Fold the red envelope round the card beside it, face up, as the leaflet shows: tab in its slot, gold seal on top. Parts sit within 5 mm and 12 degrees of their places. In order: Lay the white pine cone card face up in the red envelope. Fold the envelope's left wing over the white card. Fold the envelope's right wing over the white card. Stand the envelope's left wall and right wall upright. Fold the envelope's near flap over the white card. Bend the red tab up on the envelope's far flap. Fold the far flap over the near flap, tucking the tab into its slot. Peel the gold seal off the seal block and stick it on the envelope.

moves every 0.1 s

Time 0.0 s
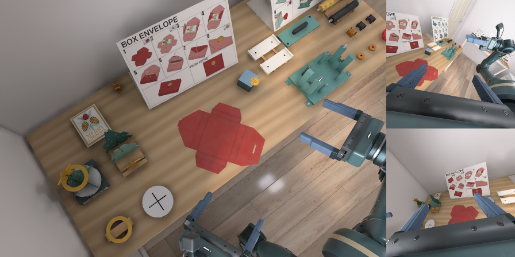C573 R568657304424531557564520574110e647706276 L521658252556539573583475450110e467705188

L500500500500500500460
L505511501497496500460
L514529504492490499460
L520541505490487498460
L521543505489486498460
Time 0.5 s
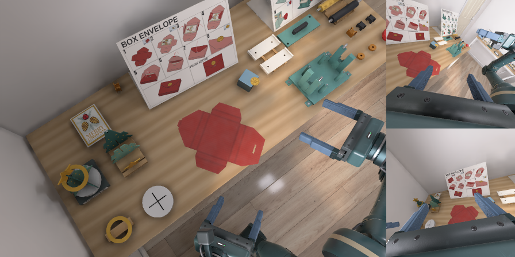C573 R568657304424531557564520574110e647706276 L526669253547546576588469464082e469709188

L520543504489485499460e515512506
L521543504488485499460
L521543504488486498460
L521543503489486499460
L520542503489486499460e509500508
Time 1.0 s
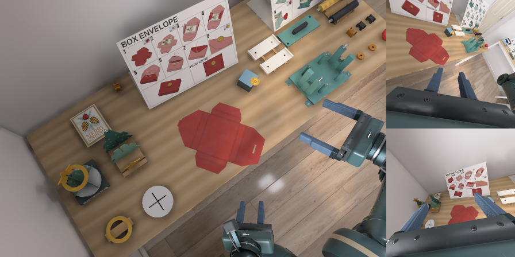C573 R568657304424531557564520574110e647706276 L539695256526563574593462500033e477715191

L521542503489485499463e503491509
L520542503489485498500e501484511
L520543503488486498500e502480514
L519541503489486498500e506481516
L519539502490486498500e511484517
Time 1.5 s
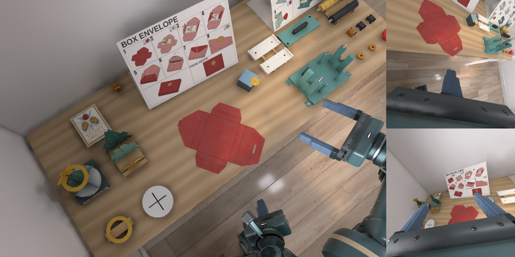C573 R568657304424531557564520574110e647706276 L550718257508577564587463533000e480707198

L514529501492490499500e509487513
L507514501496495499500e504490507
L502504500e501494503
L501501499499500500500
hold
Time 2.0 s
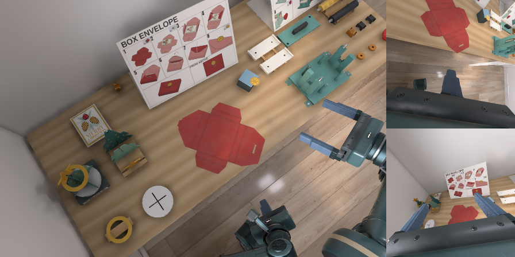C573 R568657304424531557564520574110e647706276 L553725258504580559584465542000e482703202

hold
hold
B502499504
B506495514
L499500501 B511490527
B517485540
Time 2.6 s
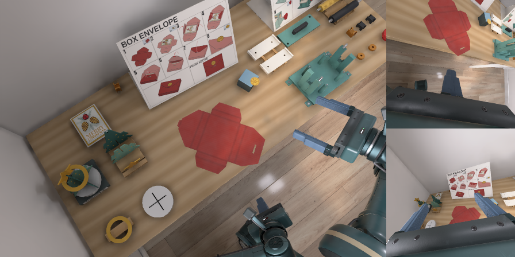C573 R563657306422531554561520577110e642706283 L549724260502580559582465545000e481703202

B522482552
B526479561
B529477567
B530475571
B531475573
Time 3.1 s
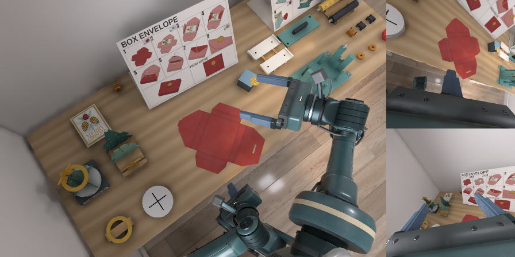C573 R528657320411531534541520589110e611706315 L526724272488580558569465563000e473703199

B531476572
B529477568
B526479562
B522482554
B518486542
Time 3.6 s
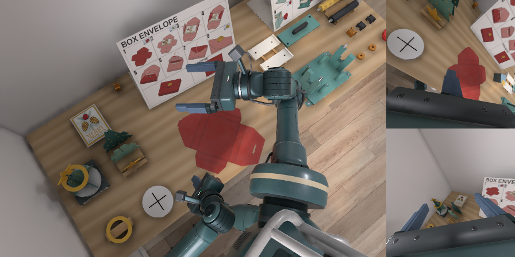C573 R491657324406531513520520596110e570706340 L501724277475581554553465577000e466703193

B513489530
B507494516
hold
hold
hold
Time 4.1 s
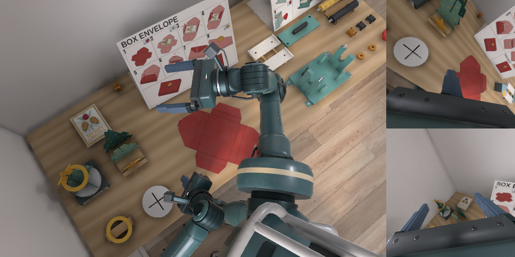C573 R479657324405531506512520597110e560706345 L492724277471581552547465581000e464703192

hold
hold
hold
hold
hold
R498501501499500500500
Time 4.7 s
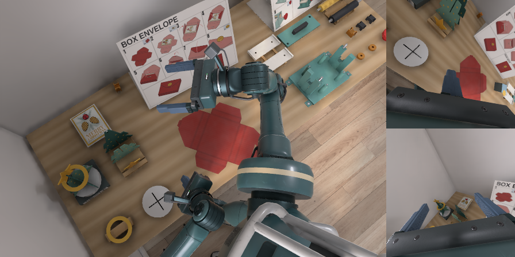C573 R479657324405531506512520597110e560706345 L492724277471580552547465581000e464703192

R496502502497500499500
R495502504496500499500e495502500
R493503505494499499500e492504499
R490505506493499498500e492504499
R488506506492499497500e492503500
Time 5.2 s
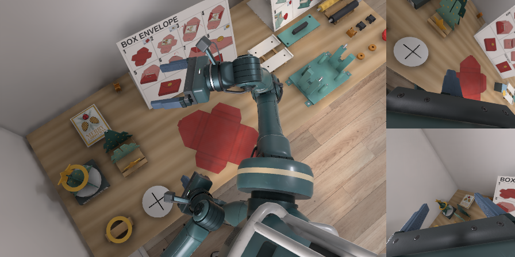C573 R475659326406534501512529595110e557707345 L492724277471580552547465581000e464703192

R486507506491499497500e489504499
R483509506490499497500e487505498
R481511506489499496500e486505498
R479513505488499495500e483504498
R476514504488499494500e483504499
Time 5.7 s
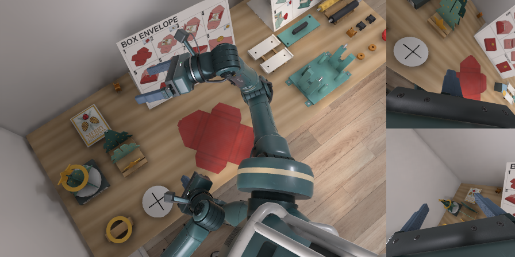C573 R465665330409541492513547587110e550709344 L492724277471580552547465581000e464703192

R473516502488498493500e480504498
R472518500488498493500e480503497
R470519498489499492500e479501497
R468521496489498491500e477500497
R467522493490498490500e476499497
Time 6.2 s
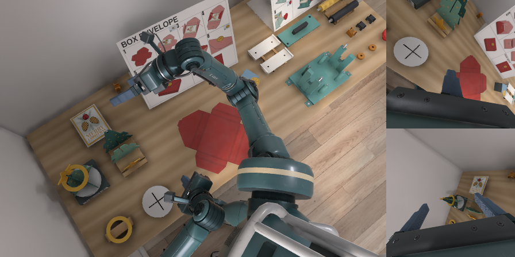C573 R450675329416550480518562577110e538710343 L492724277471580552547465581000e464703192

R467524490491499489500e475497496
R467524488492499489500
R467525486494499488500
R468526486496499488500e475492496
R470526486497500488500e476489496
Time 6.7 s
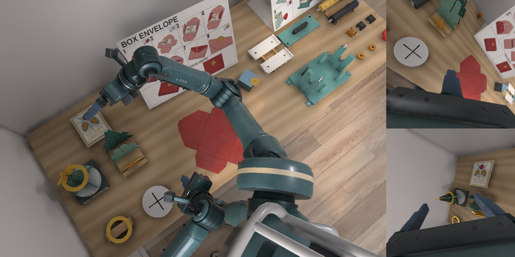C573 R430690322431566470533565568110e524707341 L492724277471580552547465581000e464703192

R472525486498501487500e476488495
R475524487500502487500e476485495
R477524489502502488500e478484495
R479523493504503488500e479483494
R482520496505504489500e481481495
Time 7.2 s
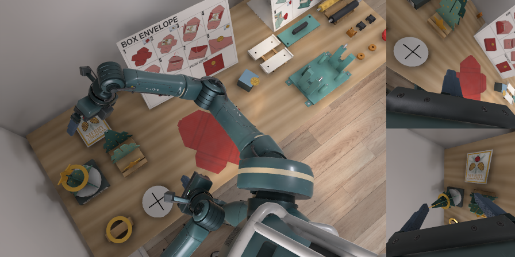C573 R417703317448581475551553568110e511699338 L492724277471580552547465581000e464703192

R484518500506504490500e482481495
R486516504507505491500e484481495
R488513508508506491500e485481494
R490510511509507492500e486480494
R491508514509507493500e489479495
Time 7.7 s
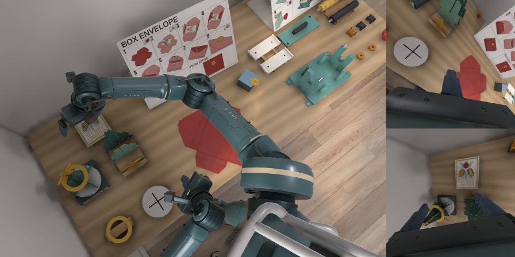C573 R410711321461592493566533567110e502688335 L492724277471580552547465581000e464703192

R493505516509507495500e491481496
R495502518509507495500e492484495
R496500518508507496500e494484496
R497498518508506497500e496485497
R498497517507506497500e496486497
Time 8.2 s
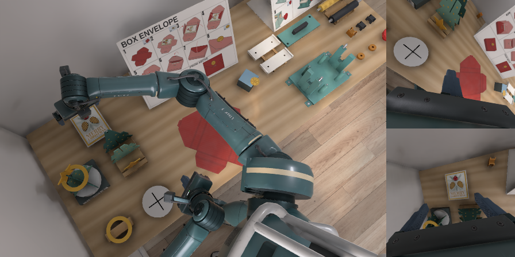C573 R408711331468594511576519563110e498678333 L492724277471580552547465581000e464703192

R499496516506506498500e497490497
R499496514505505499500e497491498 Le500500500
R500497511504503499500e497493498
R500497508503502499500e500494499
R500498505502502499500
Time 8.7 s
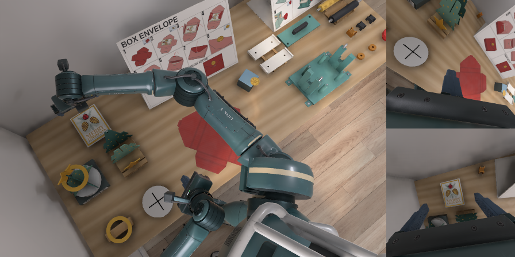C573 R408709338472594522581511557110e497674331 L492724277471580552547465581000e464703192

R500498502501501500500
hold
hold
R497517500
R493534500
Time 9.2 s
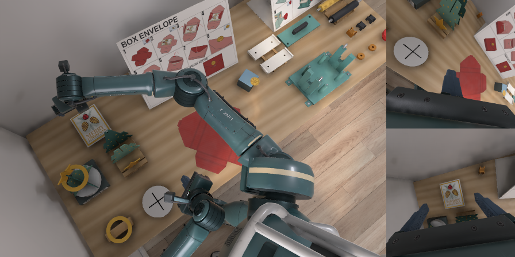C573 R407714338472594522581510557110e496674331 L492724277471580552547465581000e464702192

R491541500
R491539500500501500500
R492539499
R493539500
R495536500
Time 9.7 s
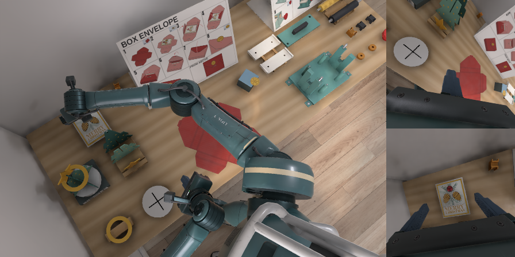C573 R403735339473594523582510557110e493683328 L492724277471580552547465581000e464702192

R497533500
R498530499
R499526499
R500516500
R500507500
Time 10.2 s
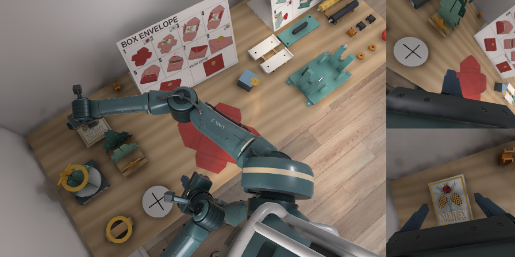C573 R402748339473593523582510557110e492690325 L492724277471580552547465581000e464702192

hold
hold
R500500500500501500500
hold
hold
R499510497500499500500
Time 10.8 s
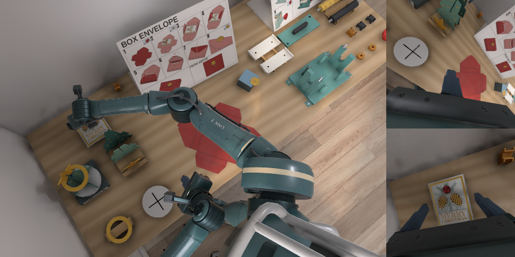C573 R402748339473593523582510556110e492690325 L492724277471580552547465581000e464702192

R499519494
R499519495
R499512498
R498505498
R496503497
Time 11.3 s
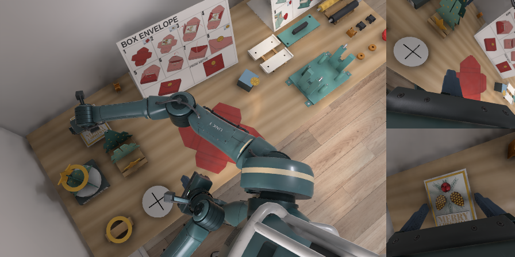C573 R401755337473593523582510557110e491693322 L492724277471580552547465581000e464702192

R496504497503500496500
R498506499506500492500
R499504499505500493500
hold
R501500500500500500500
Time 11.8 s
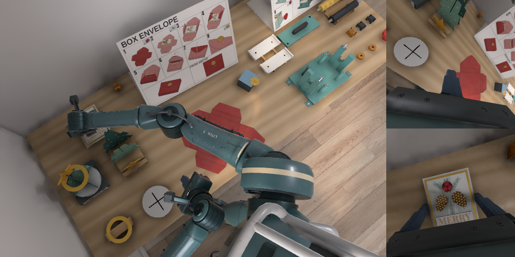C573 R400757336481594528582500557110e485693314 L492724277471580552547465581000e464702192

R501500500500500500494
R500500500500500500500
R499500500500500500494
R500500500
R500500500500500500494
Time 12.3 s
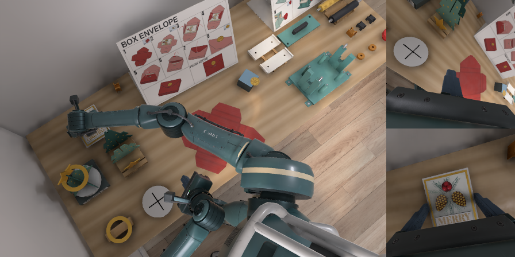C573 R400757336480594528582500557107e485693315 L492724277471580552547465581000e464702192

hold
hold
hold
R500483500
R500466500
R500458501
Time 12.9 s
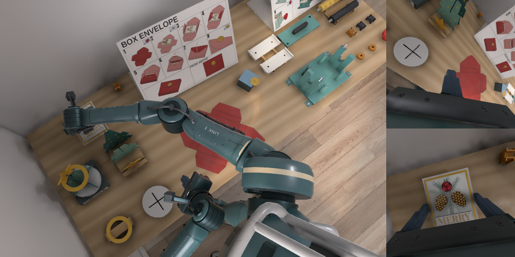C573 R400748336480594528582500557107e486690317 L492724277471580552547465581000e464702192

R500459501500499500500
R500457500500495500500
R502456500500491500500
R504454499500487500500
R505454497500484500500
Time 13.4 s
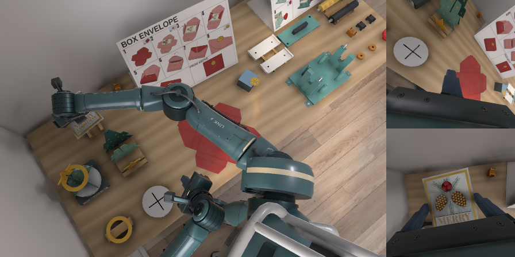C573 R402724336476594525572500569107e489679323 L492724277471580552547465581000e464702192

R508457495500482501500
R513463493500482501500
R518472491500483500500
R522479488500483500500
R525486486500482500500
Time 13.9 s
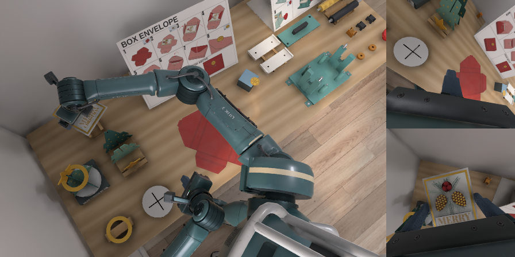C573 R410707330469594516545500589107e498673333 L492724277471580552547465581000e464702192

R529490484500482500500
R532495483500483499500
R534498482500483499500
R534500481499483500500
R534501481499482500500
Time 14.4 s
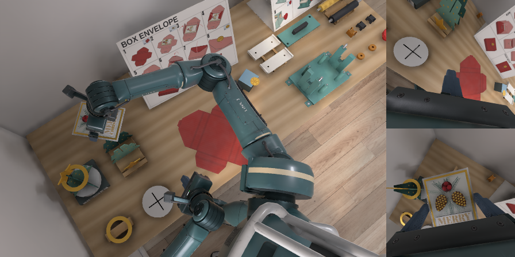C573 R428705320465594505513500599107e513675342 L492724277471580552547465581000e464702192

R534501481500482500500
R534501481500483499500
R533501481500483499500
R530500483500485499500
R520501489499490500500
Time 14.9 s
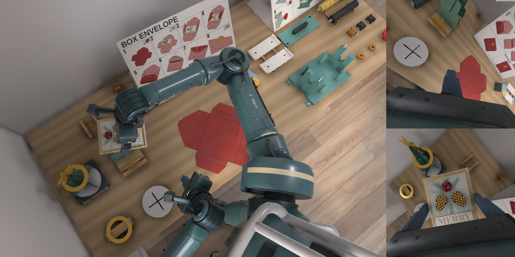C573 R444705310466594496485499599107e525676348 L492724277471580552547465581000e464702192

R509501495499496500500
hold
R500500499500500499500
hold
hold
B499500499
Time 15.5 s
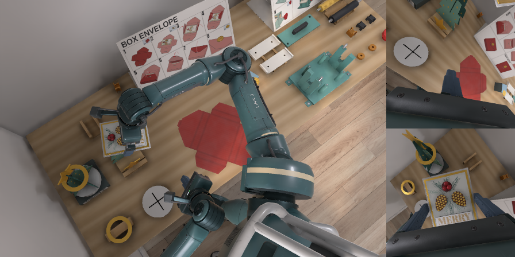C573 R446706309467594494481500598107e527676348 L492724277471580552547465581000e464702192

B494497490
B486491475
B476486459
B467482446
B462479437
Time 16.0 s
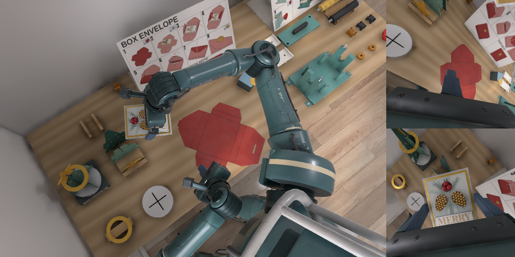C573 R468706324466594497492500600107e552676354 L510724287477581555556465575000e472702205

B460478435
B462479437
B467482445
B475486457
B485491473
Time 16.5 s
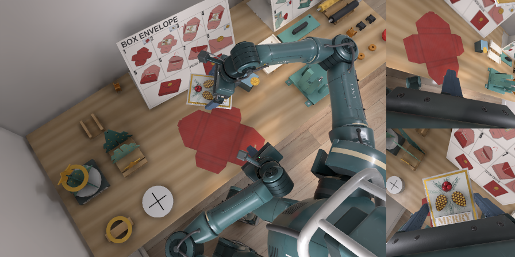C573 R515705346466594505514500599107e604676356 L548724301489581558571465561000e493702229

B494497490
hold
hold
hold
hold
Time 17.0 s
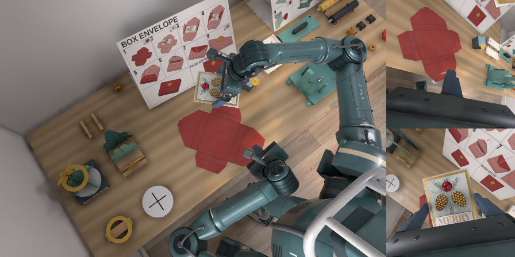C573 R518706347466594505516500599107e607676356 L550724301490580559572465560000e495702230

hold
hold
R501507495500493500500 L480512494497499504500
R502515490500485500500 L460524487495498508500
R502519488500482500500 L451528485494497509500
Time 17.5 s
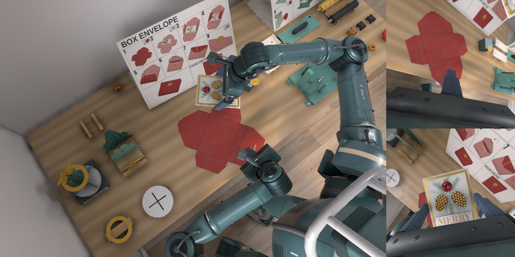C573 R519709345466594502505500600107e609677356 L542729299485582555573471562000e491703226

R503518487500482500500 L452528485493497509500
R503517488500483500500 L453528485493497510500
R503517488499483501500 L454527485494498510500
R503518488499482500500 L454528485494498509500
R503518488500483500500 L459527487494497509500
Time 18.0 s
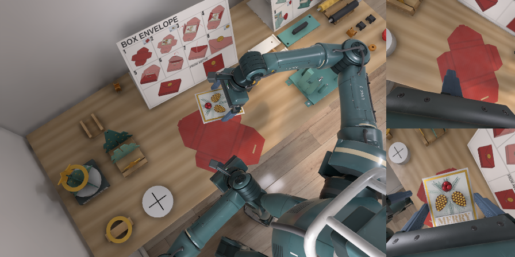C573 R520719338467594490471500596107e611680356 L516745291468583545573492568000e482703212

R503518488500483500500 L470527490495498506500
R504517489500483500500 L482525494498499503500
R503517489500483501500 L492516497
R503517488500482501500
R504518488500482500500
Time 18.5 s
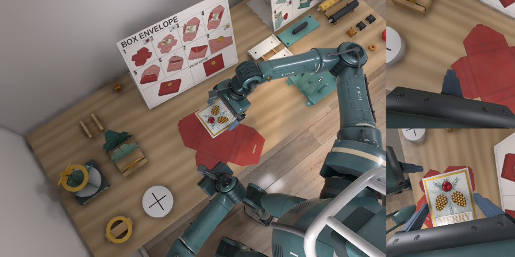C573 R522728332471594481444500583107e611683355 L507755289461583541572499570000e481705208

R503518489499483500500
R503518490499483500500
R504518490500483500500
R504518490500483500500
R503518491500483500500e493503500
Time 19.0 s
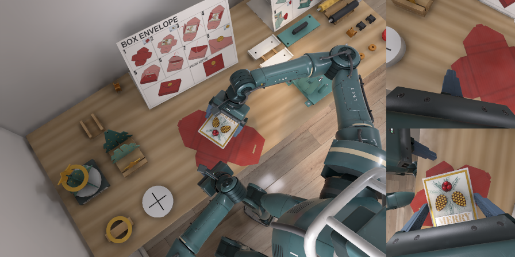C573 R524739326481594472418500557107e608687355 L507755289461583541572499570000e481705208

R503519491500484500500
R502519492500486501500
R502521494500491501500
R502522496500496500500
R501522498500497500500
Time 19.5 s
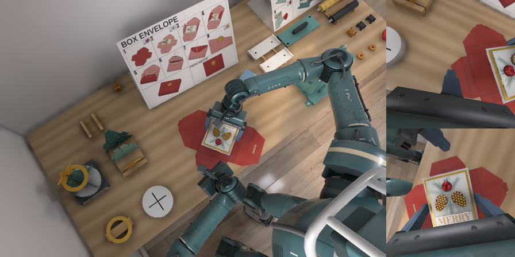C573 R525749322487594468408500539107e605690355 L507755289461583541572499570000e481705208

R500521499
R500514500500499500500
R500506500
hold
hold
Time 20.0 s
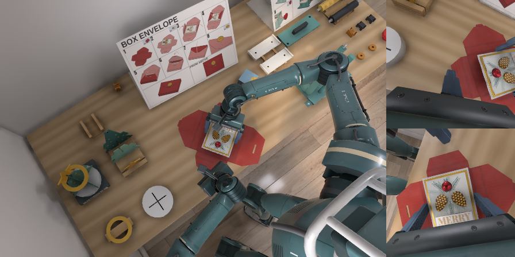C573 R525757322488594468407500536107e604692354 L507755289461583541572499570000e481705208

R498507501500499500490 L500510499
R497513503 L501519498
R496515504 L500518498
R496514504 L500511499
R498511502 L500505500
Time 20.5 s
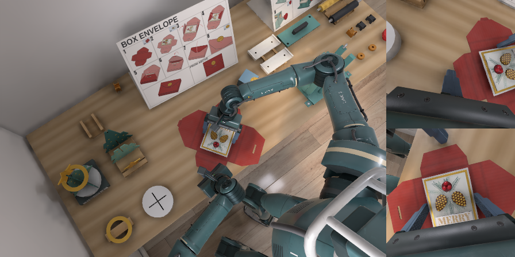C573 R523763323488594468406500535107e602695354 L507761288461583541572499570000e482708207

R499508500 L501502500
R500507500 L501502500499500500500
R500510500500500499510 L501502500499500500500
hold
hold
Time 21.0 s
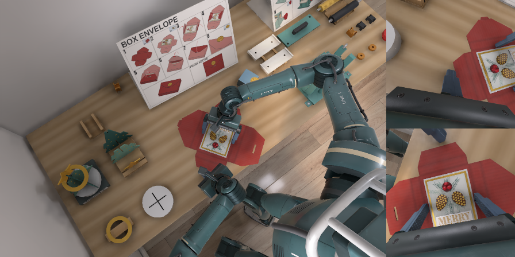C573 R523764323487594468406499535109e602695354 L507762288460582540572500570000e482709207

hold
R501506500
R501502500
hold
R500502500
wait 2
R500504500 L500501503
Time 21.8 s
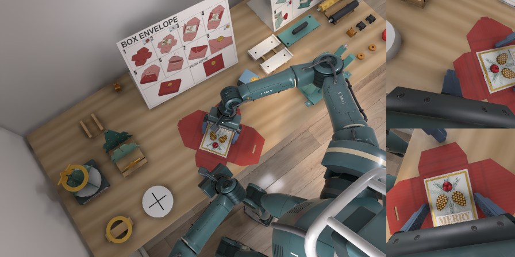C573 R523764323488594468406500535110e602695354 L507762288461583540572500570000e482709207

R500506500 L501501506
R500507500 L501501507
L501500506
L501497504
L501494504
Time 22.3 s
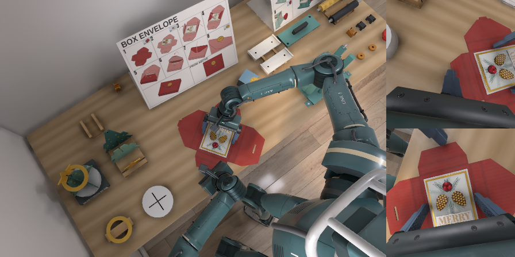C573 R523764323488594468406499535110e602695354 L508761290461583540571501570000e483708209

L501492505e498493504
L501491506
L502490509
L503491511
L504492514
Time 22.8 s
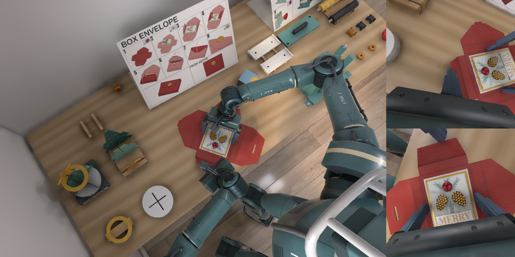C573 R523764323488594469406499535110e602695354 L508756292461583539571501570000e483706212

L505493517
L506495519
L506498519
L505499518
L505500518
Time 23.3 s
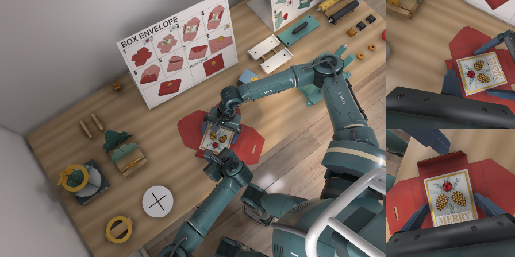C573 R523764323488594468406499535110e602695354 L512753301461583540572500570000e487704220

L505501517
L505505515
L503508510
L501511504
L499511500
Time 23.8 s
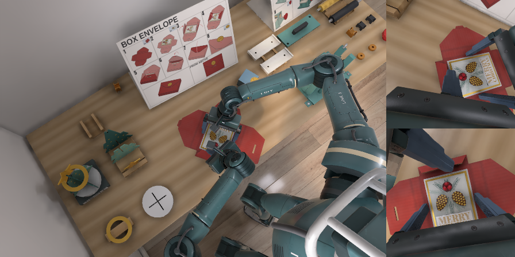C573 R523764323488594468406499535110e602695354 L514756307461583540572500570000e491706224

L498509496
L496502491
L495496488
L493496486
L493501484
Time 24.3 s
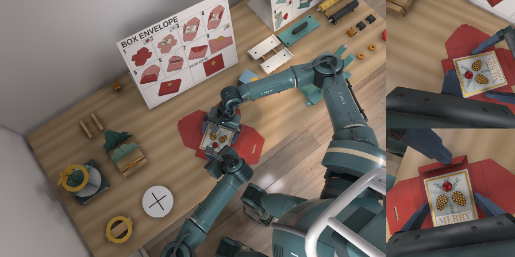C573 R523764323488594468406499535110e602695354 L512756302461583540572500570000e488706220

L494508485
L495514488
L497513494
L499509499
hold
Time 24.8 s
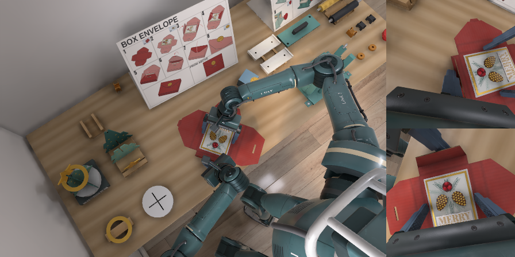C573 R523764323488594468406499535110e602695354 L510761297461583540572500570000e486708215

L500502501
hold
hold
hold
hold
L499501501
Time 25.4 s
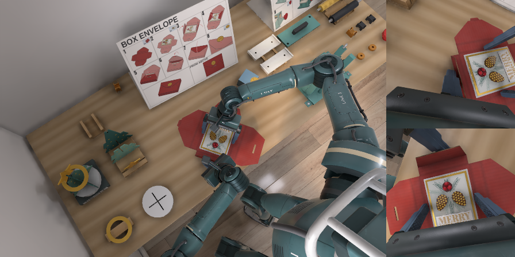C573 R523764323488594468406499535110e602695354 L510761297461583540572500570000e486709215

hold
hold
L500501505
L501501508
L501498507
